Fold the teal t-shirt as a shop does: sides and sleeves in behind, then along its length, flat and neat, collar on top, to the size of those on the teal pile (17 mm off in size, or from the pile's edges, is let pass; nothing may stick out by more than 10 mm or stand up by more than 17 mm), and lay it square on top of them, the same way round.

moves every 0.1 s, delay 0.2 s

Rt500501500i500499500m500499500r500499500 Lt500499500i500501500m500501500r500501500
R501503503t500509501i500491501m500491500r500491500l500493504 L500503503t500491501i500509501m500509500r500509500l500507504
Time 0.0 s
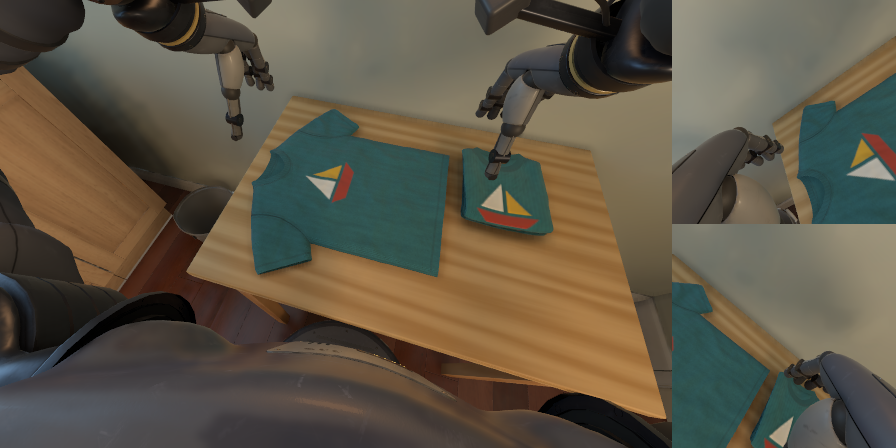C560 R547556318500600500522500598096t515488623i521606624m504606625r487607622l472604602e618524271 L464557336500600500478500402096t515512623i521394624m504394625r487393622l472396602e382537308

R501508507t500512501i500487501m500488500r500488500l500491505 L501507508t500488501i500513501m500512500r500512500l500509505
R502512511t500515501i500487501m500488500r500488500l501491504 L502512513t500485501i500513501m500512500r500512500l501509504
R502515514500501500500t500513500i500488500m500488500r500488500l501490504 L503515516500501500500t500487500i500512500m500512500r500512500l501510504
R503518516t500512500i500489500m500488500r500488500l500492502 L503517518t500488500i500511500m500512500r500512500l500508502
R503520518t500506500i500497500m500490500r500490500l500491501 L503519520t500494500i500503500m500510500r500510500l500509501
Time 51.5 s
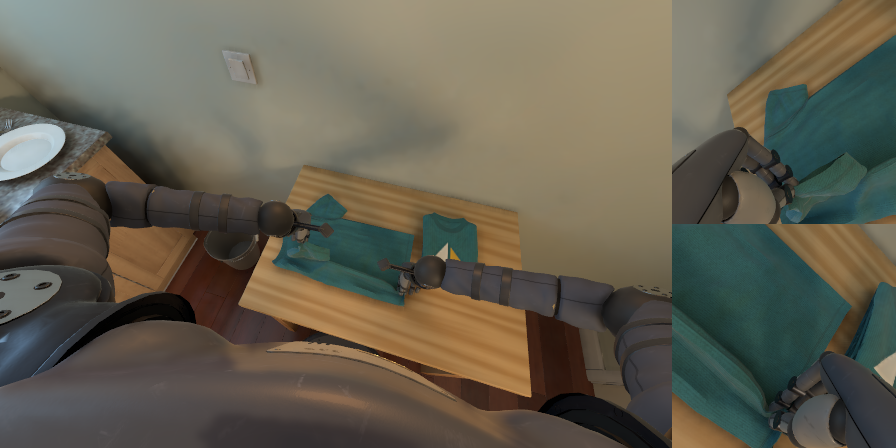C560 R545686300490591459520542589000t516542625i522555627m504548626r487547622l472549610e608592265 L472657327495598480479479404000t516452621i522445626m505454622r488453622l473451609e391580307

L494495474503500500500
L494497474503500500500
L495497475503500499500
L496498480503500499500
L497500487
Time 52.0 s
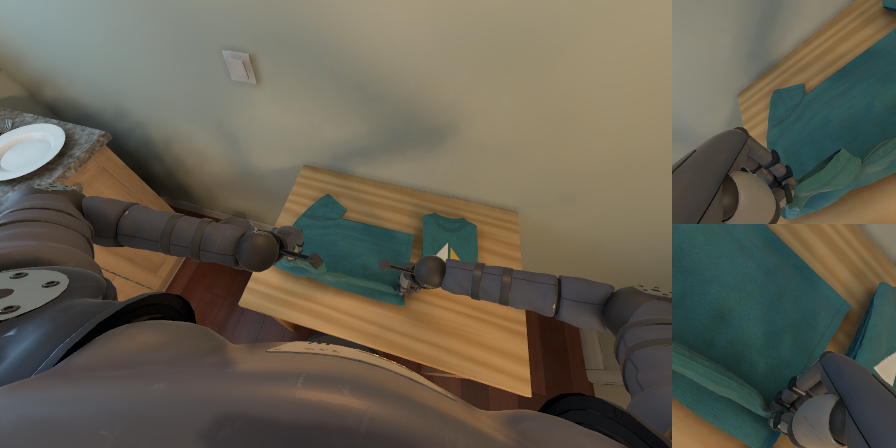C560 R545686300490591459520542589000t516542625i522555627m504548626r487547622l472549610e608592265 L468652312497599488479488403000t516452621i522445626m505454622r488453622l473451609e386580301

L499502496
L501505504497500501500
L502508511496500501500
L503511514496501501500
L504512515496501501500
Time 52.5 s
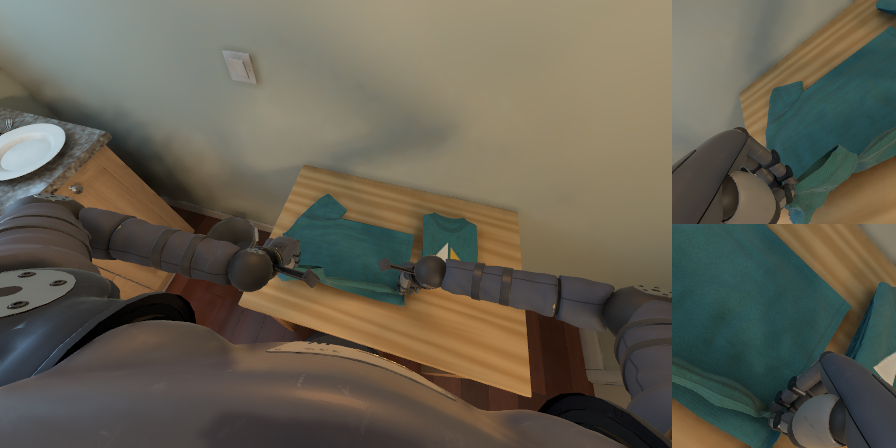C560 R545686300490591459520542589000t516542625i522555627m504548626r487547622l472549610e608592265 L467652307497599489479489403000t516452621i522445626m505454622r488453622l473451609e385582299

L504511515496500500500
L503511514496499500500e506498508
L503511513497500501500
L503510513497500501500
L503509513497500501500i497525488
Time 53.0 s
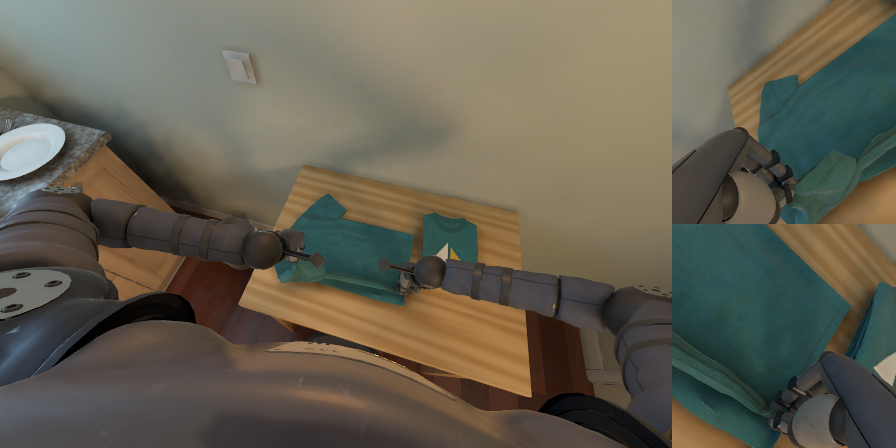C560 R545686300490591459520542589000t516542625i522555627m504548626r487547622l472549610e608592265 L469658314496598482479481404000t516452621i522445626m505454622r488453622l473451609e388582302

L503509513497500501500
L503509512
L502508512498500500500
L502507511498500500500
L502507510498500500500
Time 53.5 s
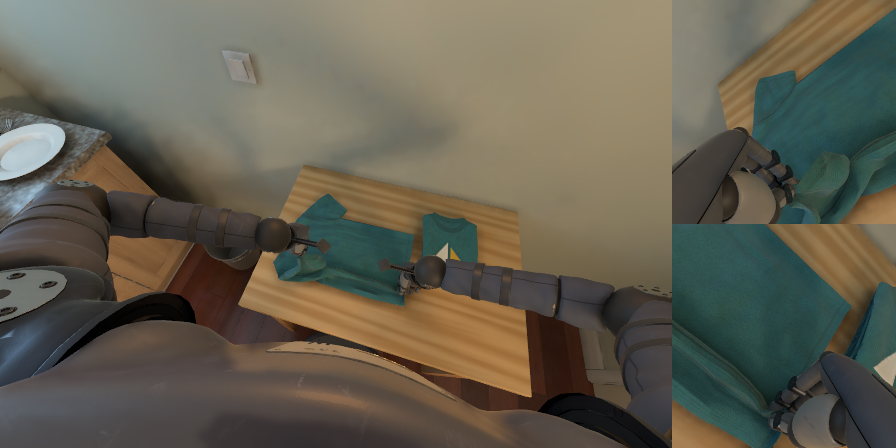C560 R545686300490591459520542589000t516542625i522555627m504548626r487547622l472549610e608592265 L470663320494597477479476405000t516452621i522445626m505454622r488453622l473451609e391582305

L502506508498500500500
L501503505
hold
hold
hold
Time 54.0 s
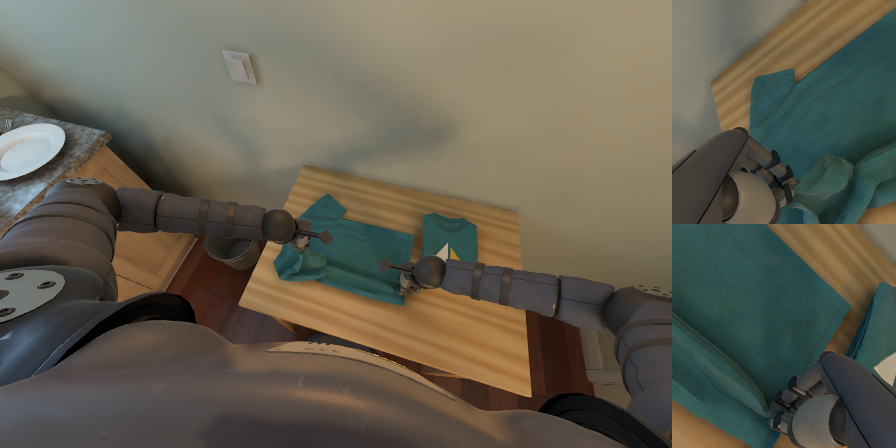C560 R545686300490591459520542589000t516542625i522555627m504548626r487547622l472549610e608592265 L471667325494596473479472406000t516452621i522445626m505454622r488453622l473451609e394583307

hold
L501503504499500501500
L502506508
L503507511498500500500
L502508513498500500500t504471482
L502510515497500501500
L503511515497500501500e512500509
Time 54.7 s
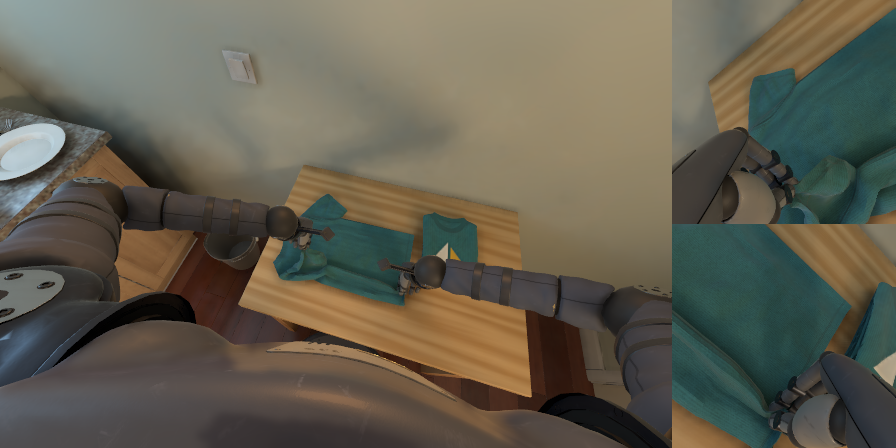C560 R545686300490591459520542589000t516542625i522555627m504548626r487547622l472549610e608592265 L472669328494596471479471407000t516452621i522445626m505454622r488453622l473451609e396584308

L503512516497500501500
L503513518497500501500
L503514518497500501500
L504513517497500500500
L504513516497500500500
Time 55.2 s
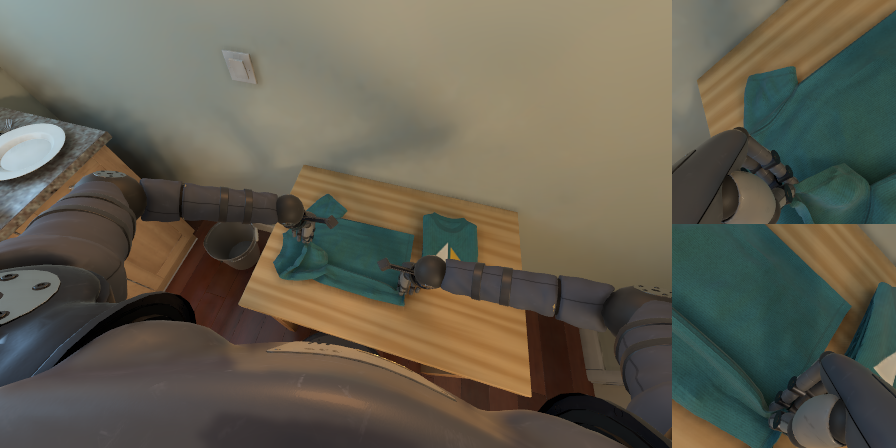C560 R545686300490591459520542589000t516542625i522555627m504548626r487547622l472549610e608592265 L473675337492594466480465409000t516451621i522445626m505454622r488453622l473451609e402585312

L504513515498500501500
L503512514498500501500
L503511512498500500500
L502509510498500500500
L502507507
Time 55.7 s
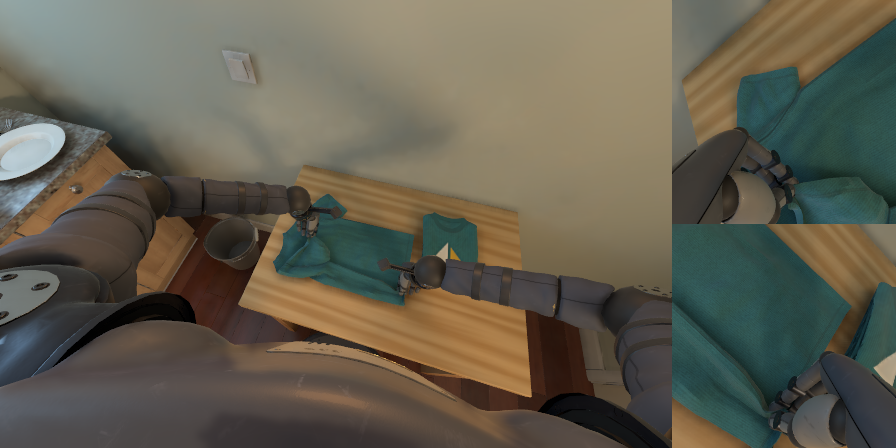C560 R545686300490591459520542589000t516542625i522555627m504548626r487547622l472549610e608592265 L475682345491592461480460411000t516451621i522445626m505454622r488453622l473451609e410587315

L500504505
hold
hold
hold
hold
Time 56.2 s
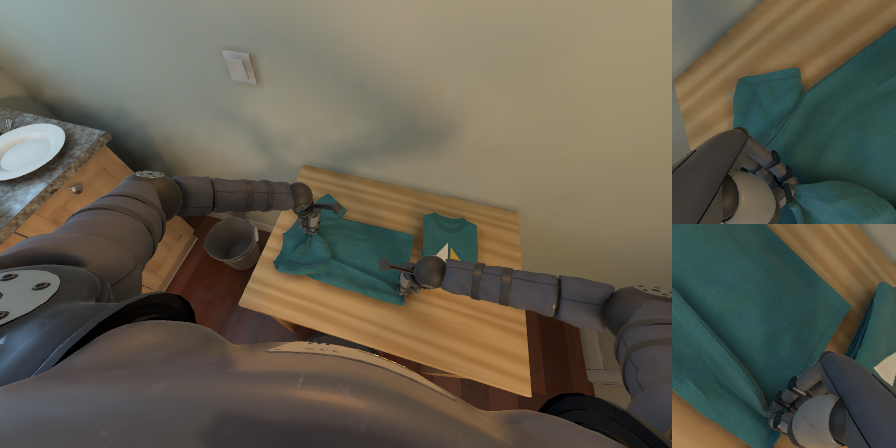C560 R545686300490591459520542589000t516542625i522555627m504548626r487547622l472549610e608592265 L476685349491591459480458412000t516451621i522445626m505454622r488453622l473451609e413589316

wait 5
L499497499500497499500
L498494498500494498500
L497491497501492496500
L496490496501491495500
L495489495501489495500e484494495
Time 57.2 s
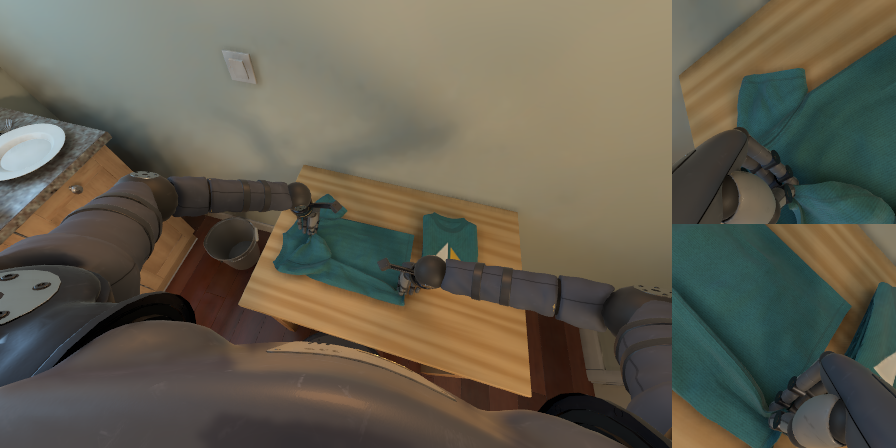C560 R545686300490591459520542589000t516542625i522555627m504548626r487547622l472549610e608592265 L475684348495591459484459410000t516451621i522445626m505454622r488453622l473451609e411588315

L496488495501489495500
L496487496501489494500
L496489496501490495500
L497491496501491496500
L498493497500493497500
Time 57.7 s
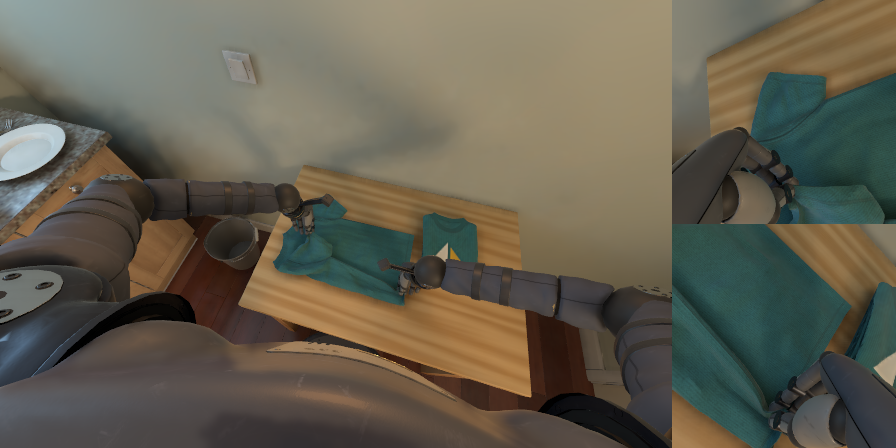C560 R545687300490591459520542589000t516542625i522555627m504548626r487547622l472549610e608592265 L474678346512592462498462408000t516451621i522445626m505454622r488453622l473451609e403586312

L499496499500497498500
L499499500500499499500
hold
hold
hold
